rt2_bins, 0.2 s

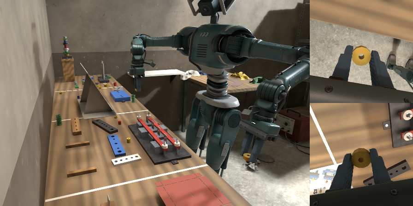R 431 -84 1030, 1 1 -100, 1 100 1, 28. L 281 619 968, 24 0 -97, 0 -100 0, 29. Base. Camera 791 1128 1344, -34 -89 -30, -94 35 1

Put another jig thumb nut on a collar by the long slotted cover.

0 131 138 133 128 128 135 254 141 110 133 128 128 148 254 128 128 128
